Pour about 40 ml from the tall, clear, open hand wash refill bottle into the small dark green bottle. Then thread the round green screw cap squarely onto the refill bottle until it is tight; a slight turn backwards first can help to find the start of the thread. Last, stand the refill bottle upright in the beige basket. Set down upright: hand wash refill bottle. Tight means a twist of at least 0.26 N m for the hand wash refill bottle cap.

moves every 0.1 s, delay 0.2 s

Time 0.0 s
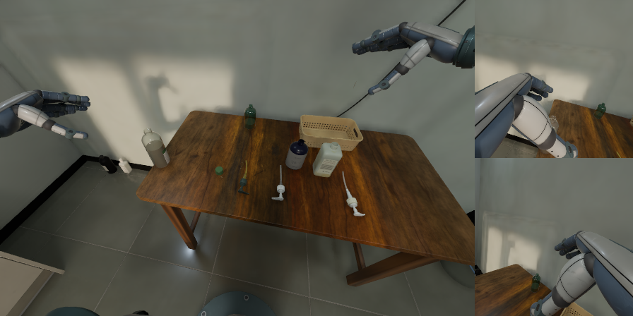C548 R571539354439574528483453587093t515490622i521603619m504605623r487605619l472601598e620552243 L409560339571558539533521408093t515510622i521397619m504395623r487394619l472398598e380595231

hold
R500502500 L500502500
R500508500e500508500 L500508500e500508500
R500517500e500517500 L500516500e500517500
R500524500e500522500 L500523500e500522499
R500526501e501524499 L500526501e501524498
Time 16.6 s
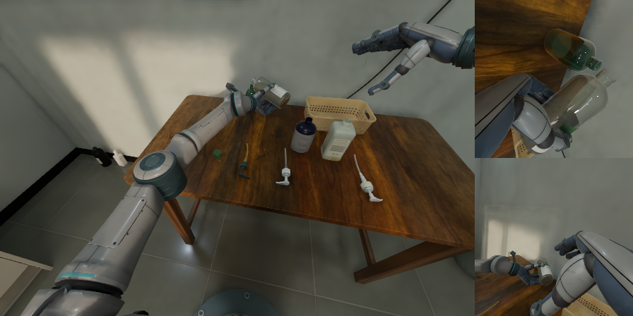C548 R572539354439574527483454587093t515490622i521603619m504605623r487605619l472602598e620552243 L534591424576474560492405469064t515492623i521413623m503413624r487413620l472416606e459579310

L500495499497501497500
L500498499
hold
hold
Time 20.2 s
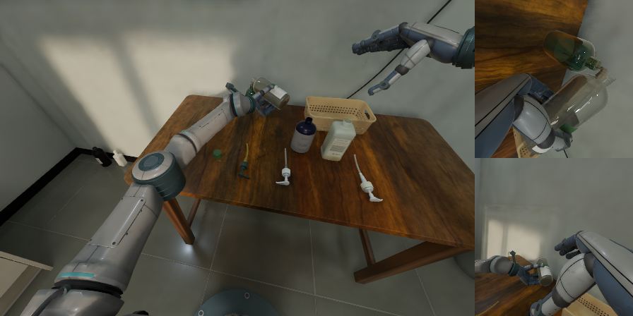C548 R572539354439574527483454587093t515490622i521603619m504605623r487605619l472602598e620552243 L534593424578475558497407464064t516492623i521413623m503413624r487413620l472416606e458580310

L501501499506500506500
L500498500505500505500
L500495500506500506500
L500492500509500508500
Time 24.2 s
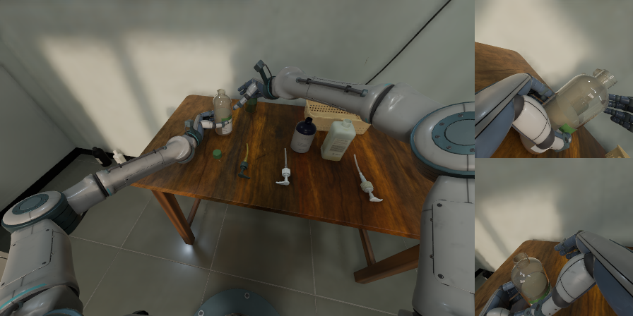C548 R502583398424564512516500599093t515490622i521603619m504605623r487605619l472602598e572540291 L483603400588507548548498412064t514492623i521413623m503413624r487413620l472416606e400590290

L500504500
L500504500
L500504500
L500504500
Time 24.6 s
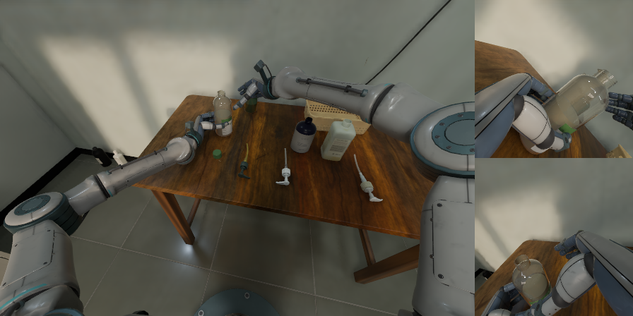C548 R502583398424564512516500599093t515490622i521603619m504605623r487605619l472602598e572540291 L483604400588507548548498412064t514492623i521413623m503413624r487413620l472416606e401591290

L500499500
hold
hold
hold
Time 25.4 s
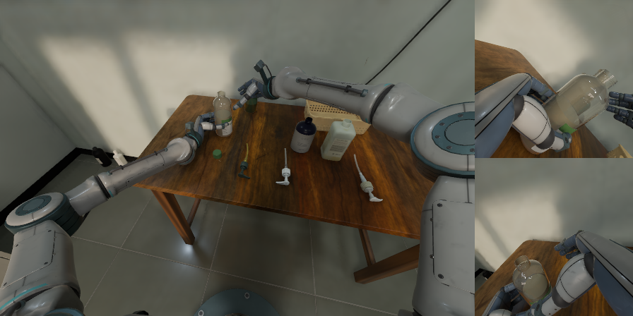C548 R502583398424564512516500599093t515490622i521603619m504605623r487605619l472602598e572540291 L483605400588507548548498412064t514492623i521414623m504413624r487413620l472416606e401591290

hold
hold
Lt502484499i500506501m500509499
Lt501493500i500503500m500504500
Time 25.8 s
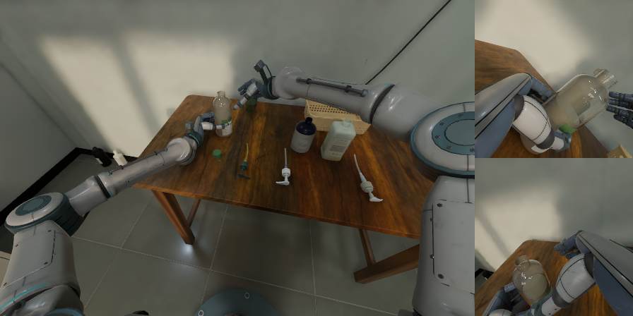C548 R502583398424564512516500599093t515490622i521603619m504605623r487605619l472602598e572540291 L483605400588507548548498412064t514492623i521413623m504413624r487413620l472416606e401591290

Lt500501500i500499500m500499500r500499500l500499500
Lt500502500i500497500m500497500r500497500l500497499
Lt501504500i500495499m500495500r500495500l500495499
Lt501514499i500487497m500486499r500486500l500489496
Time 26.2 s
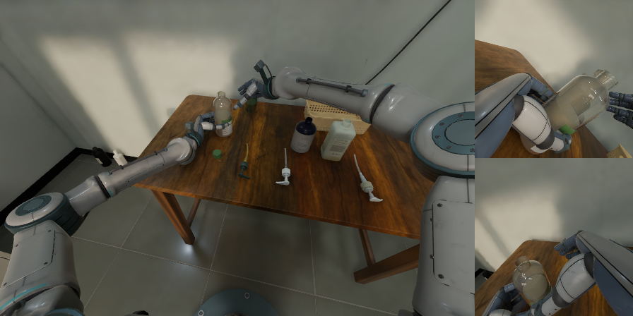C548 R502583398424564512516500599093t515490622i521603619m504605623r487605619l472602598e572540291 L483605400588507548548498412067t513494623i521413623m503412624r487413620l472416606e401591290

L500501500t501515499i500488497m500486499r500486500l499486494
Lt501510499
Lt501503499i500497499m501496499
Lr500499500l500498499
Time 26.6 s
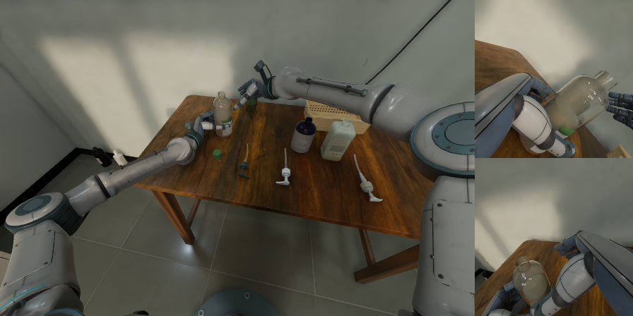C548 R502583398424564512516500599093t515490622i521603619m504605623r487605619l472602598e572540291 L483604400588506548548498412093t514508623i521400620m503398624r487398620l472403601e401591290

Li500499500
hold
L500500499
L493498495
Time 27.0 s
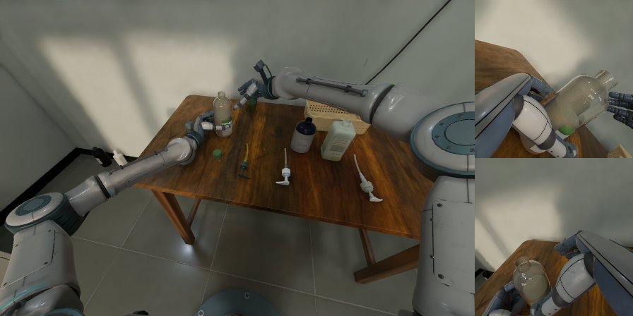C548 R502583398424564512516500599093t515490622i521603619m504605623r487605619l472602598e572540291 L483605400588506548548498412093t515509622i521398620m504396623r487396620l472399599e401591290

L482495490
L472487486
L467478482
L472476484
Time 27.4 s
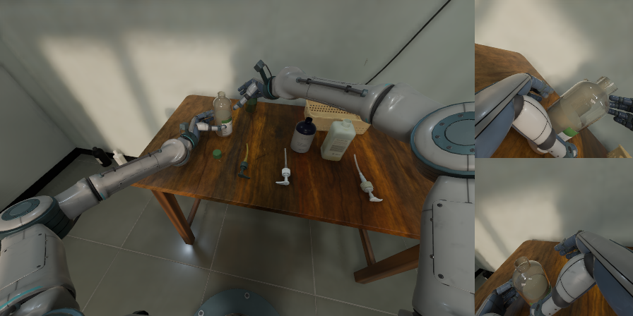C548 R502583398424564512516500599093t515490622i521603619m504605623r487605619l472602598e572540291 L478603397588507548548498412093t515509622i521398620m504396623r487396620l472399599e398590287

L480479489
L490488495
L497496499
hold
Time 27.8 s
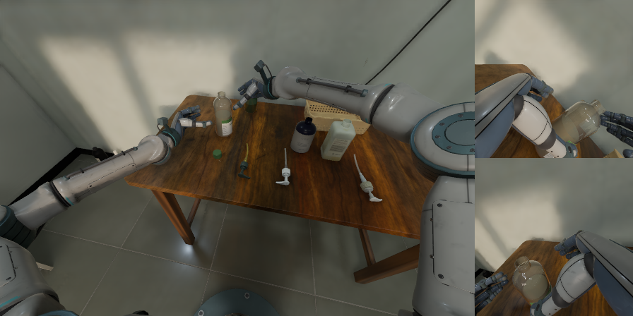C548 R502583398424564512516500599093t515490622i521603619m504605623r487605619l472602598e572540291 L467594391587506548548498412093t515509622i521398620m504396623r487396620l472399599e389583278

hold
hold
hold
hold
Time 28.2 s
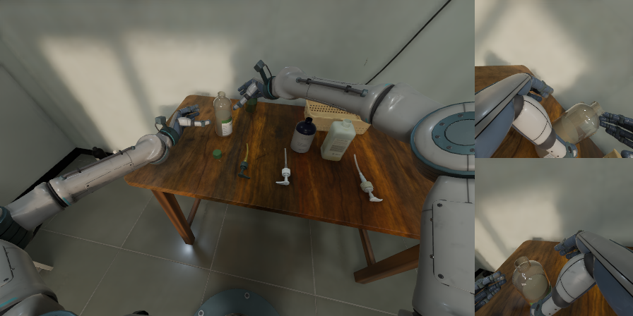C548 R502583398424564512516500599093t515490622i521603619m504605623r487605619l472602598e572540291 L467593391588506548548498412093t515509622i521398620m504396623r487396620l472399599e388583277

L501501500
hold
hold
hold
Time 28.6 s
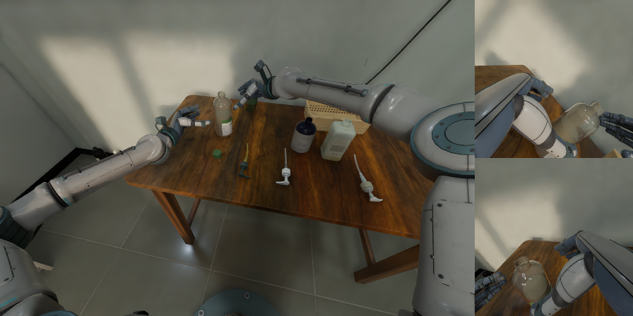C548 R502583398424564512516500599093t515490622i521603619m504605623r487605619l472602598e572540291 L467594391588506548548498412093t515509622i521398620m504396623r487396620l472399599e388583277

R496505501t500505500i500496501m500495500r500495500l500497502 L497498499501502503500t500494500i500509502m500510500r500509500l500507503
R491511502 L493496497503505507500m500511500r500510500l500507504
R484518503t500505500i500497501m500495500r500496500l500497502 L490493495504508509500t500494500i500504501m500505500r500503499
R478522504t500504500m500495500r500496500l500497502 L488492494505511511500t500495500i500502501m500503500r500503499l501500500
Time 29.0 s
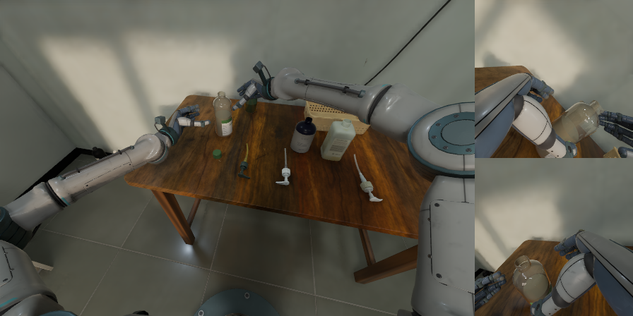C548 R500584398424564512516500599093t515493622i521601620m504602623r488602620l472600599e572540291 L466593391588509546546501411088t515505622i521403621m504402623r487402620l472403601e388582277

R475524503t500505500m500495500r500496500l500496502 L487491494506512512500t500495500r500502500l500501500
R476523504t500504500i500497501m500495500r500496500l500496502 L486490493506512513500
R482517503t500505500i500496501m500495500r500496500l500496502 L487491492505511513500
R488511502t500504500i500496501m500495500r500496500l500496502 L488490492505512513500l501502501
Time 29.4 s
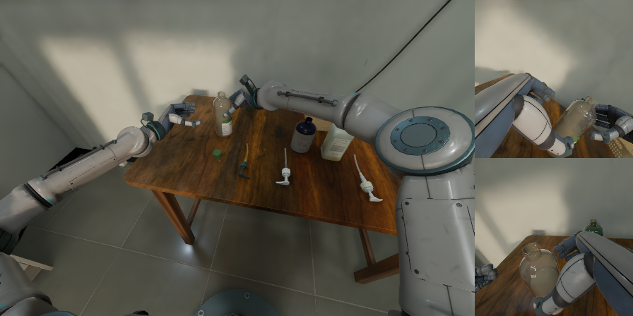C548 R491594400424564512516500599084t515499622i521599620m504596623r488597620l472595602e565544295 L462590387592521533530515406077t515499622i521407622m504406623r487406619l472406602e386581273

R494505501t500504500i500497501m500495500r500496500l501496502 L488490493506512513500
Rt500503500m500495500r500496500l501496501 L487490493506512513500
Rt500503500i500498501m500495500r500496500l500496501 L487490493506512513500l499499500
Rt500503500i500496501m500495500r500496500 L488490493505512513500
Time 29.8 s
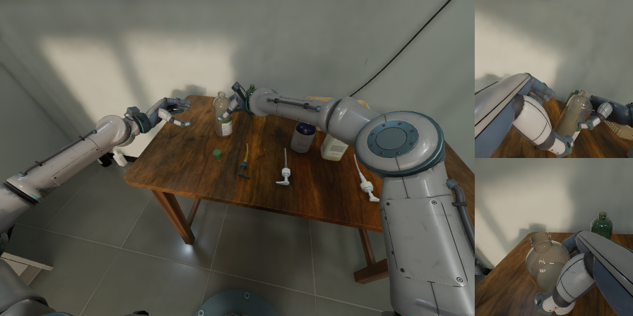C548 R487598401424564512516500599074t515503622i521595622m504590623r488592620l472590604e560547297 L456587384591538519509527404076t515498622i521407622m504407623r487406620l473408603e385579271

Rt500503500i500495501m500499500r500496500l500501500 L489490492505512513500
Rt500506500i500497501m500498500r500496500l500499501 L489490492506512512500
Rt501525497i500489501m500493499 L489491492506512512500
Rt503542491i499479501m500487498 L489491493505511512500
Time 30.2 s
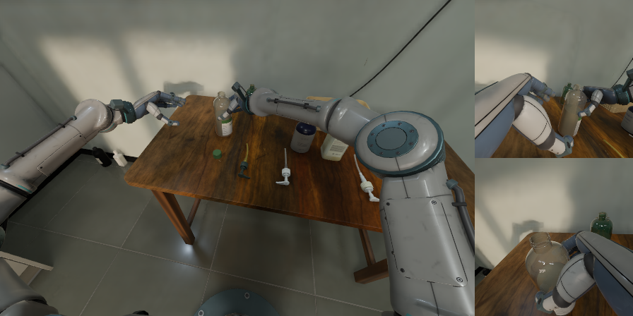C548 R487598401424564512516500599069t515505622i521591622m504587623r488587620l472588605e560546297 L450583380584554507486534407076t515498622i521407622m504407623r487406620l472407603e385577272

Rt504546488i499476501m500485498 L491492494504509510500
Rt504547485i500474500m500482497r500498500l500498501 L494495496503507507500
Ri500474500r500496500l500497501 L497497498502504504500
R499500500t503548484
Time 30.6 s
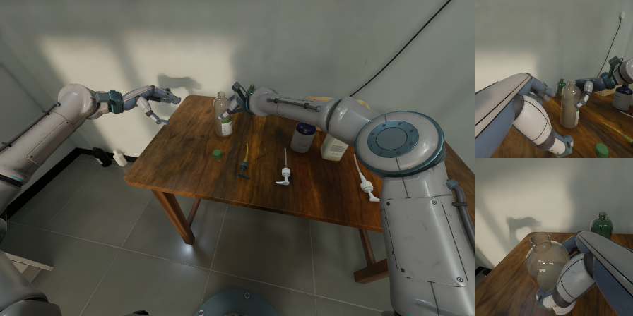C548 R487598401424564512516500599065t516508623i520589623m504585623r488585620l472586605e560546297 L446580377575566499467537413076t515498622i521407622m504407623r487406620l472407603e386575274

hold
Rr500494499
hold
hold
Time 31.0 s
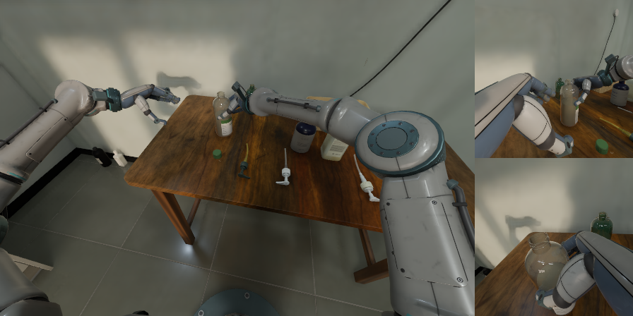C548 R487598401424564512516500599064t516508623i521589623m504585623r488583620l472583606e560546297 L445580376573568498464537414076t515498622i521407622m504407623r487406620l472407603e386574275

hold
hold
hold
hold
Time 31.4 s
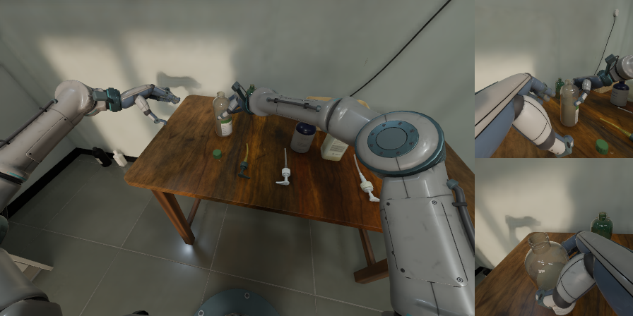C548 R486598401424564512516500599064t516508623i521588623m504585623r487582619l472583606e560546297 L445580376573568498464537414076t515498622i521407622m504407623r487406620l472407603e386574275

hold
hold
hold
hold
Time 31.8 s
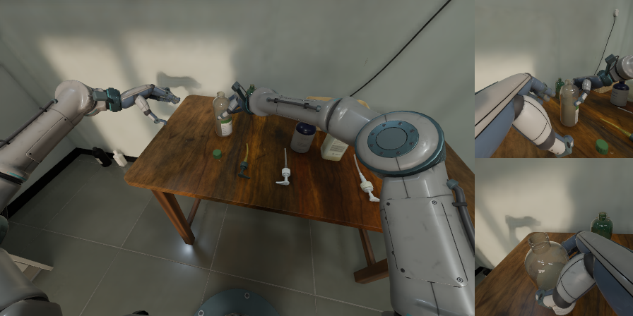C548 R486598401424564512516500599064t516508623i521588623m504585623r487582619l472583606e560546297 L445580376573568498464537414076t515498622i521407622m504407623r487406620l472407603e386574275

Rt501548483i500476500r501494500
hold
hold
hold
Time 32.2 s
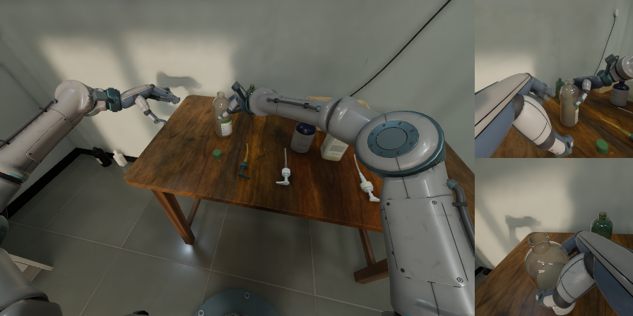C548 R487598401424564512516500599064t516508623i521589623m504585623r488582619l472583606e560546297 L445580376573568499464537414076t515498622i521407622m504407623r487406620l472407603e386574275

hold
hold
hold
hold
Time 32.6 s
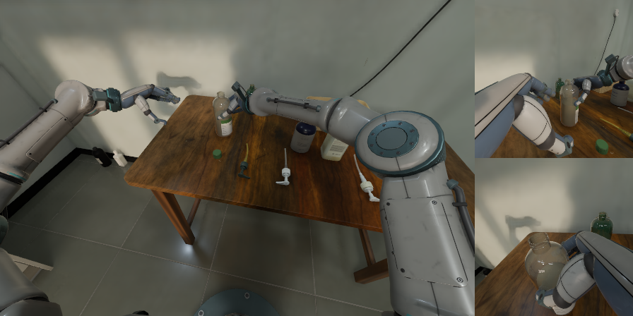C548 R487598401424564512516500599064t516508623i521589623m504585623r488582619l472583606e560546297 L445580376573568499464537414076t515498622i521407622m504407623r487406620l472407603e386574275

R500499500 L501501500500500501500
R500491500 L504504499499499503500
R501480500 L509506497499499507500
R505466496 L514510495500499511500
